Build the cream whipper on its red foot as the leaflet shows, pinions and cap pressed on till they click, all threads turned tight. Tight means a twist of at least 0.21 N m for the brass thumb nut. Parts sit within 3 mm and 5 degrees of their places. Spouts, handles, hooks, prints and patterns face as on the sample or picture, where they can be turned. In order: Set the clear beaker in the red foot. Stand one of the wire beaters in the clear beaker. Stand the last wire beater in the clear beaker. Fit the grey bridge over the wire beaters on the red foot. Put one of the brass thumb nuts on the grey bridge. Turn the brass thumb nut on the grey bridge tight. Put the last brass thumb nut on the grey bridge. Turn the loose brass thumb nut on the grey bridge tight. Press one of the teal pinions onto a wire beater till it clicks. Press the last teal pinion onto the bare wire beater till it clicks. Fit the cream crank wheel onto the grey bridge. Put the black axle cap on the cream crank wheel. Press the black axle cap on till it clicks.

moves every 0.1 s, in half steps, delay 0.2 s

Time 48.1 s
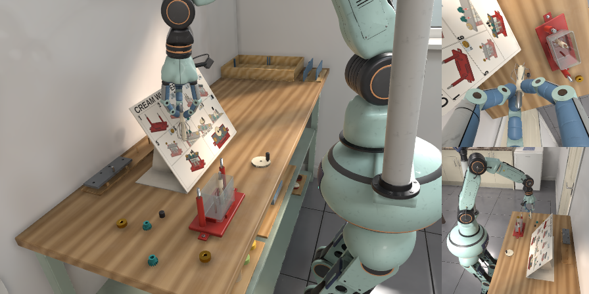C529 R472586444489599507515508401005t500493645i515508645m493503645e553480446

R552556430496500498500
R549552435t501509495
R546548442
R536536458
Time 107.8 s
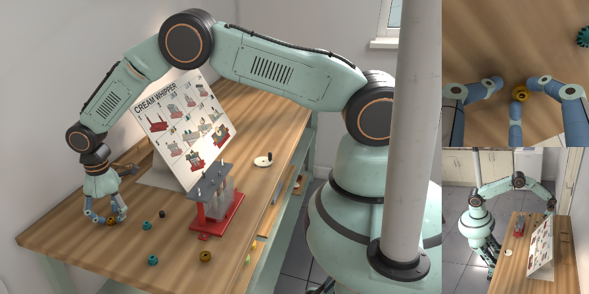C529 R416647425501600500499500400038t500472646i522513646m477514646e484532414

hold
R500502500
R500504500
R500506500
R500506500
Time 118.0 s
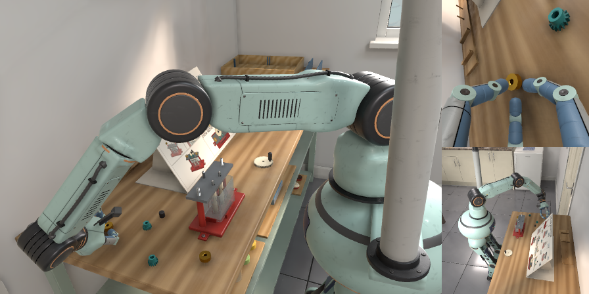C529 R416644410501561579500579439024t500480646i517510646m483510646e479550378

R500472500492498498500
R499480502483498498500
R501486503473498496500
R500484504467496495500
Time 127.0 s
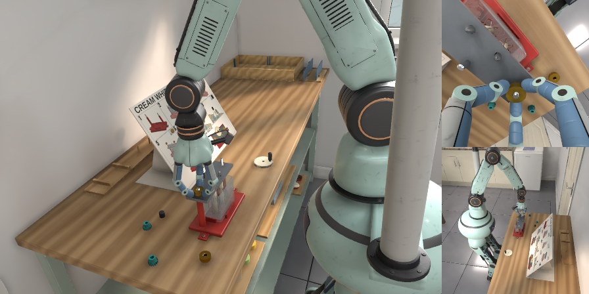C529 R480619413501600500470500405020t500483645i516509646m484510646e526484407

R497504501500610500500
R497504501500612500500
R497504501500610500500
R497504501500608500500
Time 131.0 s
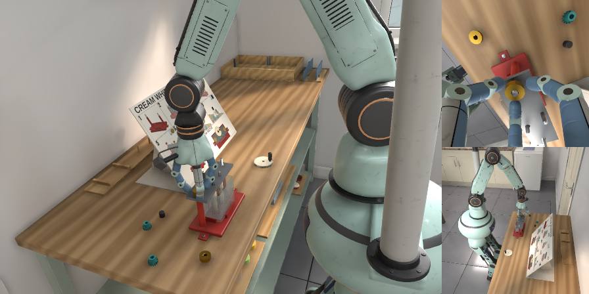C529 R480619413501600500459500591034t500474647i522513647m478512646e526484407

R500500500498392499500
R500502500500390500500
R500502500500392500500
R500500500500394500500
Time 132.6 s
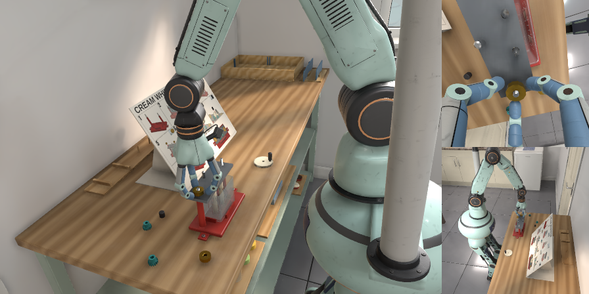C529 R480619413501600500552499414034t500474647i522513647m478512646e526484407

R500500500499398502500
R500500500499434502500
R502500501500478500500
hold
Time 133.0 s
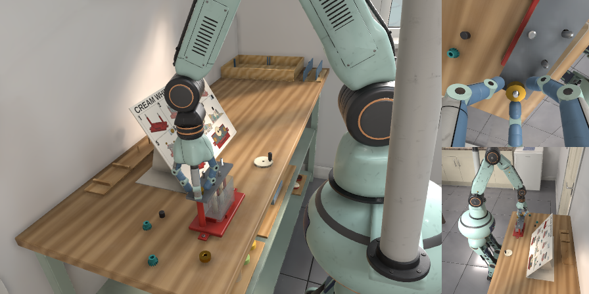C529 R479619413501600499594499466034t500474647i522513647m478512646e526484407

R500500500
Rt500506500i495497500m504498501
R500500500500504500500
R500500500500508500500t500506500i495497500m504498500
R500500500500518500500t500506500i495497500m506497500
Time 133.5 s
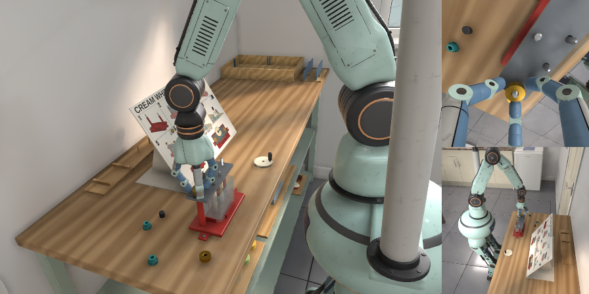C529 R480619413501600499594499467028t500479647i519511647m480511647e526484407

R500500500500530500500t500501499i495497499m501499499
R500500500500562500500t500505497i495497497m505496497
R500500500500592500500t500510495i488494493m512492493
R500500500500606500500t500515493i482491490m518488490
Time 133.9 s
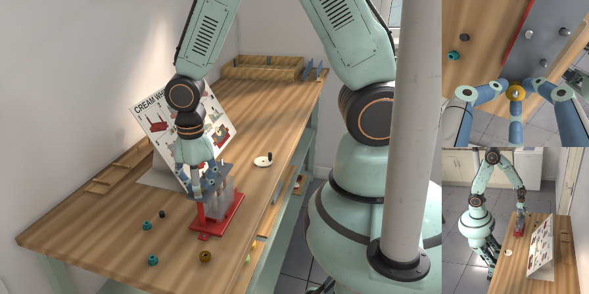C529 R480619413501600499582499442024t500480647i517509647m482511647e526484407

R500500500500610500500t500516493i480490489m519487489
R500500500501610498500
R500498500501612498500
R500498500500610500500
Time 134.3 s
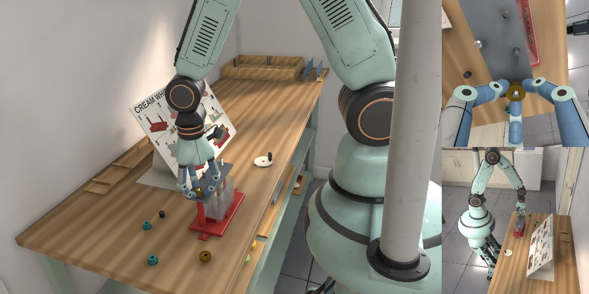C529 R480619413501600500515499401021t500482646i516509646m483510646e526484407

R500500500500610500500i480489488
R500500500500608500500
R500498500500612500500
R499498502500610500500
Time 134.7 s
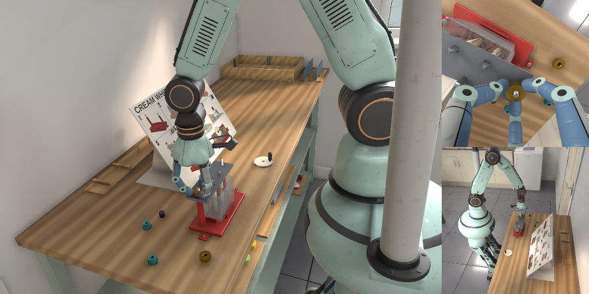C529 R480619413501600500438500422021t500482646i516509646m483510646e526484407

R499500502500610500500
R499500502500608500500
R499498502500610500500
R499498502500610500500
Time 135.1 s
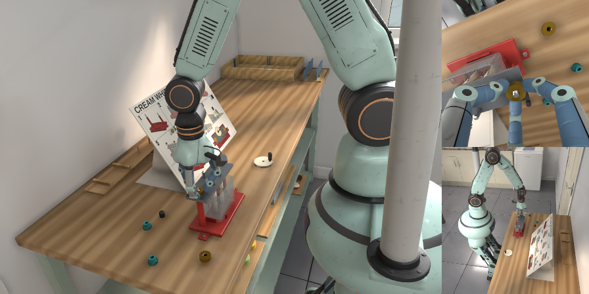C529 R480619413501600500400501492021t500482647i516509647m484510646e526484407

R499500502500610500500
R499500502500608500500
R499498502500608500500
R499498502500608500500
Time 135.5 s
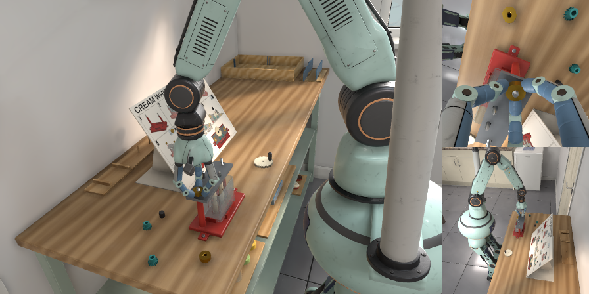C529 R480619412501600499427501568021t500482647i516508646m484509646e526484407

R499500502500612500500t500516492i479491488m517489490
R499500502500610500500
R499498502500610500500
R499498502500612500500
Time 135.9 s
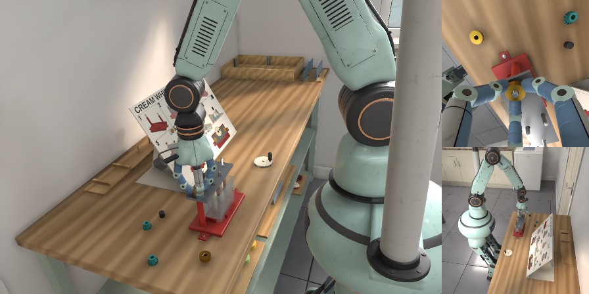C529 R480619412501600499498501600021t500482647i516509646m483509646e526484407

R499500502501610498500
R500500500501610498500
R500498500502610501500
R502498501502610501500
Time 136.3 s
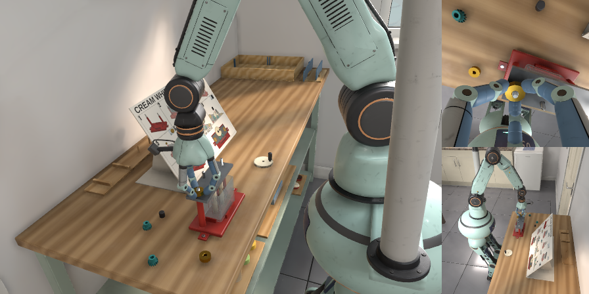C529 R479619412501600499573500569021t500482647i515509646m483509646e525484407

R502500501500602500500
R502500501500562500500
R500498500500522500500
hold
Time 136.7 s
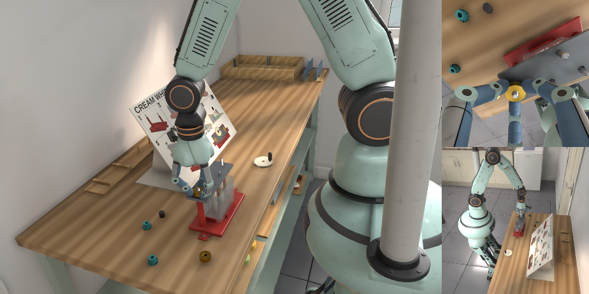C529 R480619413500600499600500508021t500482647i515509646m483509646e526484407

hold
Rt500513494i484491491m516492492
hold
Rt500511495i486493493m513493494
R502498501
Rm513492493
hold
Rt500513494i484491491m515491492
Ri483491491m516491491
R500498500501498498500t500507497i491495496m509495496
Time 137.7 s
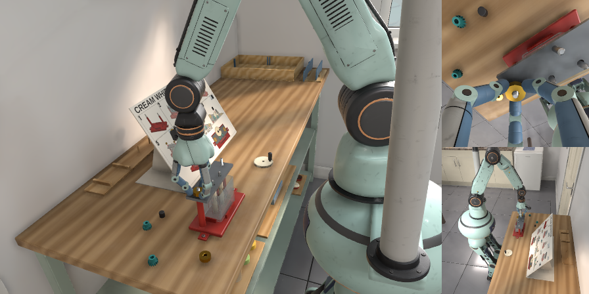C529 R480619413500600499600500506022t500482647i516509646m483510647e526484407

R500498500500494500500t500499500i500501500m500500501
R500498500500472500500t500498500i502501500m498501500
R500498500500434500500t500496500i503502500m497502500
R500500500500404500500t500494500i505503500m496503499
R500500500500396500500i505502500
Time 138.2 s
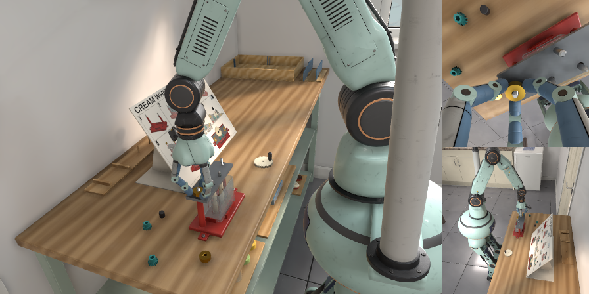C529 R480619413501600499598499521026t500480647i517511647m481510647e526484407

R500500500500398500500t500497500i503501500m498501500
R500500500500394500500
R500500500500396500500
R500500500500396500500
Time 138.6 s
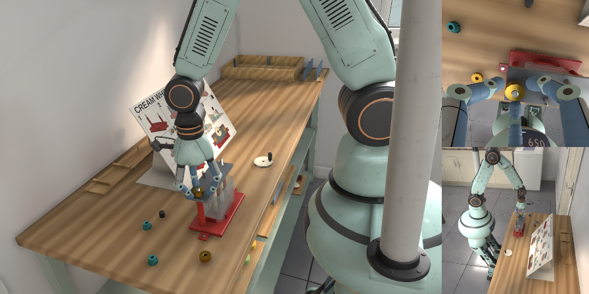C529 R480619413501600500555500584035t500474647i522513647m478513647e526484407

R500500500500396500500
R500500500498396499500
R500500500498398499500
R500500500499396502500
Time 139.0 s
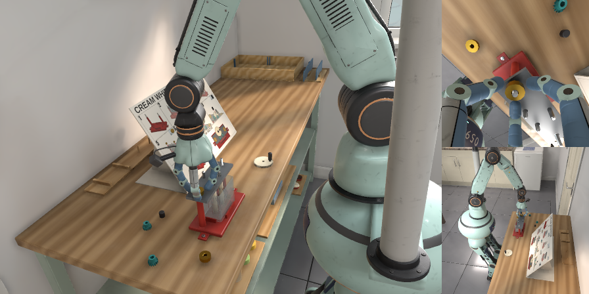C529 R480619412501600500480500598036t500474647i522513647m478513647e526484407

R500500500499396502500
R500500500500396500500
R500500500500394500500
R500500500500396500500
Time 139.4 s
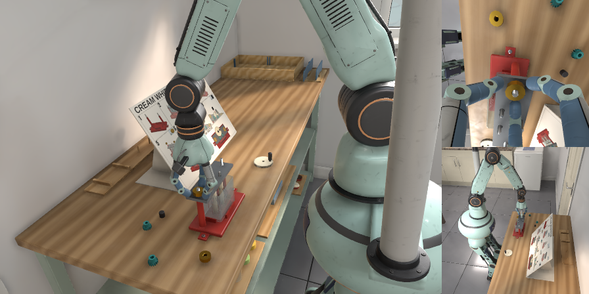C529 R480619412501600499417501556036t500474647i522513647m478513647e526484407

R500500500500396500500
R500500500500396500500
R500500500500396500500
R500500500500396500500
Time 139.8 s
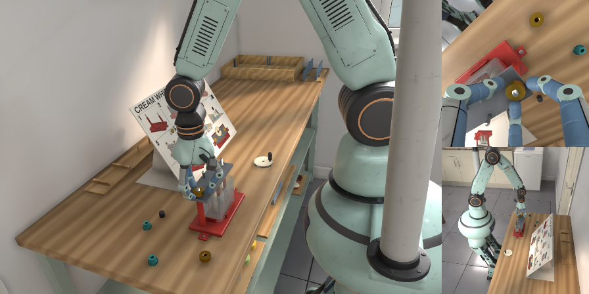C529 R480619412501600499402501482036t500474647i522513647m478513647e526484407

R500500500500396500500
R500500500500394500500
R500500500500396500500
R500500500500396500500
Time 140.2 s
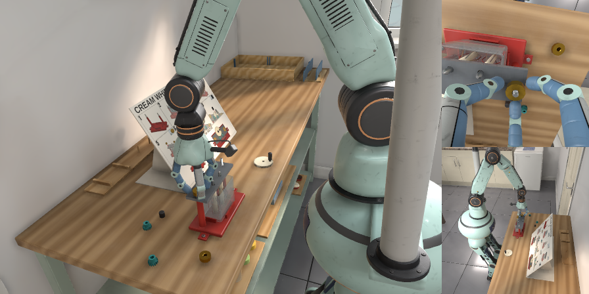C529 R480619412501600499443500418036t500474647i522513647m478513647e526484407

R500500500500396500500
R500500500499396502500
R500500500499396502500
R500500500500396500500
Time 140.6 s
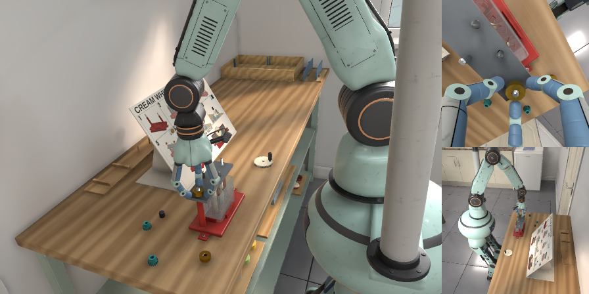C529 R480619412501600499518499402036t500474647i522513647m478513647e526484407

R500500500500394500500
R500500500500396500500
R500500500500420500500
R500500500500458500500
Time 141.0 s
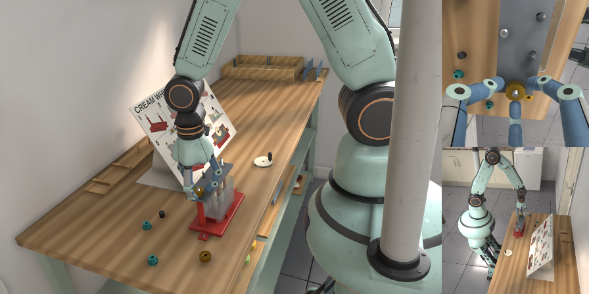C529 R480619412501600499582499442036t500474647i522513647m478513647e526484407

hold
hold
hold
hold
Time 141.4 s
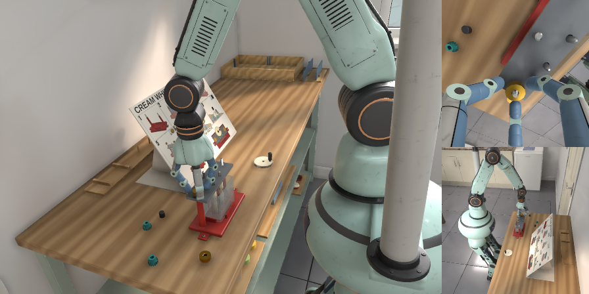C529 R480619412501600499594499467036t500474647i522513647m478513647e526484407

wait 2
R500502500
hold
R500500500
hold
R500500500500502500500t500506500i495497500m505497500
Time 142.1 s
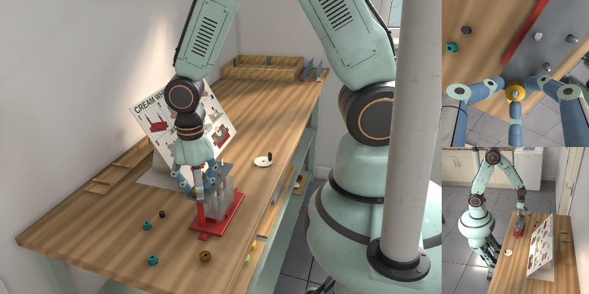C529 R480619412501600499594499467036t500474647i522513647m478513647e526484407

R500500500500506500500
R500500500500512500500t500506500i495497500m505497500
R500500500500520500500t500506500i495497500m505497500
R500500500500546500500t500501500i499499500m505497500
R500500500500580500500t500504498i494497497m505497497
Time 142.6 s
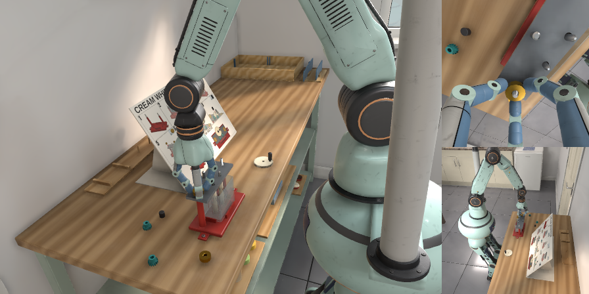C529 R480619412501600499592499461025t500480647i518510647m482510647e526484407

R500502500500600500500t500510495i486493493m512492493
R500500500500608500500t500515493i481491489m517489489
R500500500500610500500t500516492i479490488m518487488
R500500500500610500500
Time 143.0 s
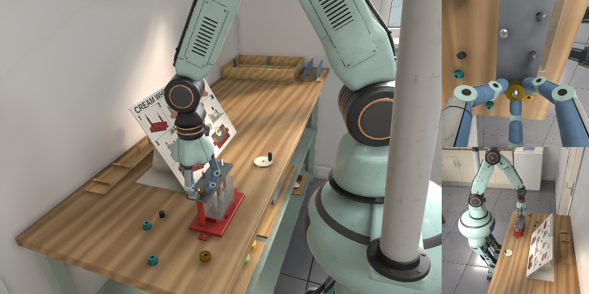C529 R480619412501600499553499415022t500481647i517509647m484510647e526484407

R500498500501610498500
R500498500501608498500
R500498500500610500500
R499498502500610500500
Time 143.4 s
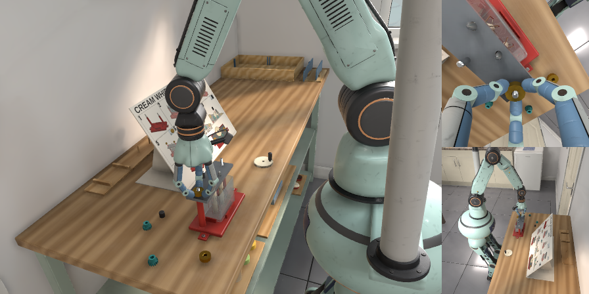C529 R480620412501600499475500403021t500482646i516509646m484510646e526484407

R499498502500610500500
R500498500500608500500
R500498500500610500500
R499498502500610500500
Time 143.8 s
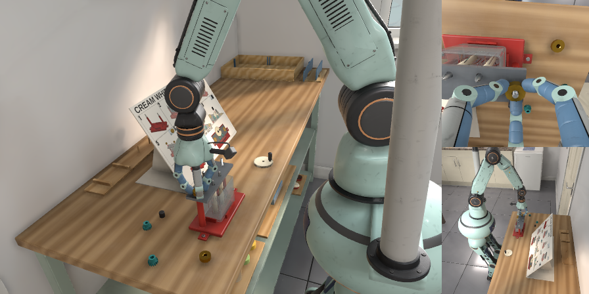C529 R480620412501600499412500453021t500482646i516509646m485510646e526484407

R500498500500610500500
R500498500500610500500t500515493m516486489
R499498502500610500500
R500500500500610500500
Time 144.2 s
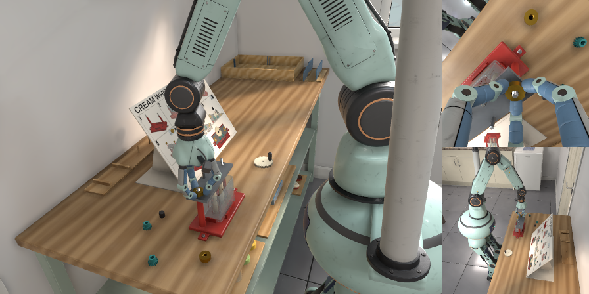C529 R480620412501600499405501532021t500482646i516509646m485510646e526484407

R500500500500610500500
R502498501500610500500
R502498501500610500500
R500498500500608500500
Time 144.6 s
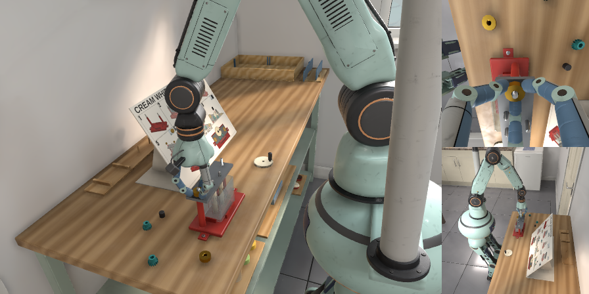C529 R479620412501600499459501591021t500482647i516509646m484509646e526484407

R500498500500608500500
R500498500500608500500
R500498500500612500500
R500500500500610500500
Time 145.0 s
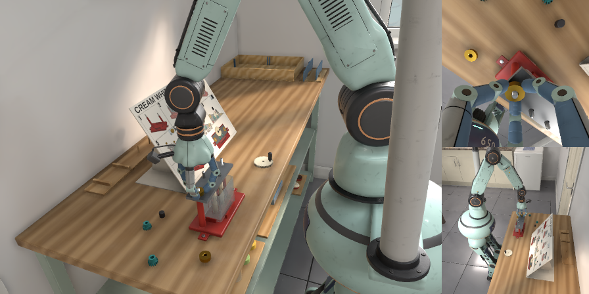C529 R479620413501600499538500592021t500482647i516509646m484509646e526484407

R500498500500610500500
R500498500500608500500
R500500500500586500500
R500498500500542500500
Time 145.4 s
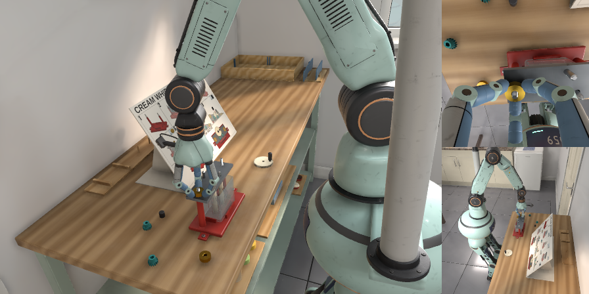C529 R480620413501600499594500535021t500482647i516509646m484509646e526484407

Rt500513494i484492492m515488491
Rt500511495i487493494m512490493
hold
Ri487493493
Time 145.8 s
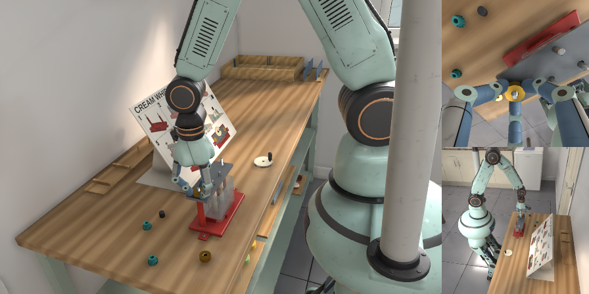C529 R480620413500600499600500507022t500482647i516509647m483509647e526484407

Rt500508496i490495495m510492495
R500498500500496500500t500503499i496498499m503497499
R501498498500488500500t500499500i501501500m499500500
R501500498500452500500t500497500i503502500m498502500
R500500500500416500500t500495499i504502499m496503499
R500500500500400500500t500494499i505502499m495503499
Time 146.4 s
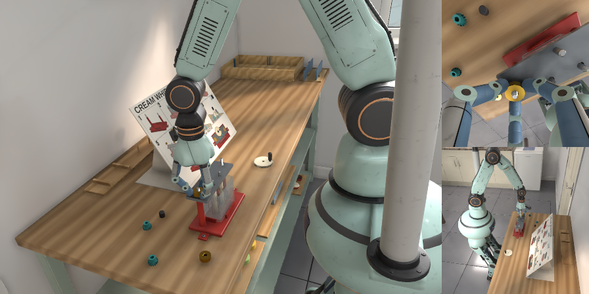C529 R480619413500600499599500516025t500480647i517511647m482510647e526484407

R500500500500396500500t500496500m497502500
R500500500500398500500t500499500i502501500
R500500500500396500500
R500500500500394500500
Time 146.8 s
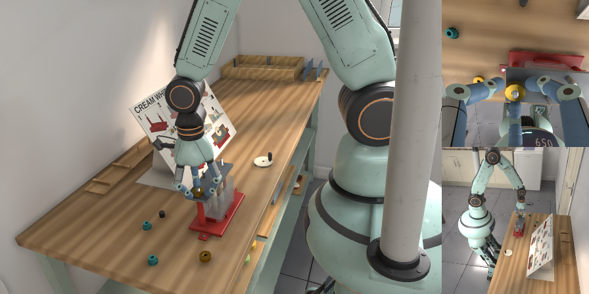C529 R480620412501600499563500578035t500474646i522513646m478513646e526484407

R502500501500394500500
R502500501500396500500
R500500500500396500500
R498500499500396500500
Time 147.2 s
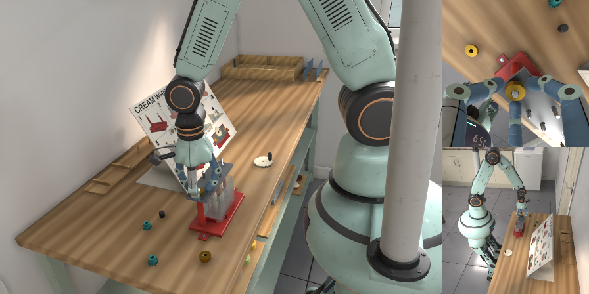C529 R480620413501600500489500599035t500475646i522513646m478513647e526484407

R500500500500398500500
R500500500500394500500
R500500500500396500500
R500500500500396500500
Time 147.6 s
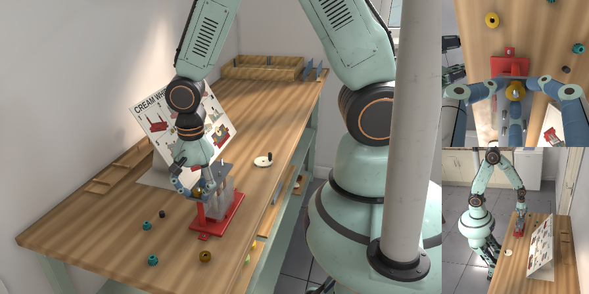C529 R480620413501600500422501563035t500475646i522513646m478513647e526484407

R500500500500396500500
R500500500500398500500
R500500500500396500500
R500500500500396500500
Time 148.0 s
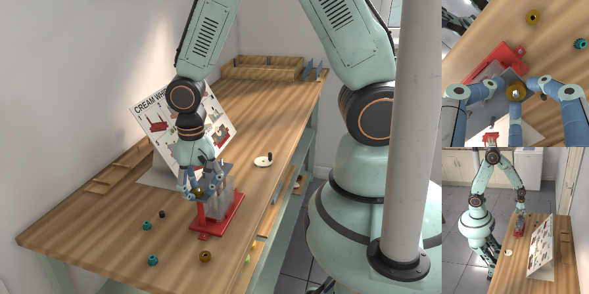C529 R480620412501600500400501491035t500475646i522513646m478513647e526484407

R500500500500394500500
R500500500500396500500
R500500500500398500500
R500500500500396500500
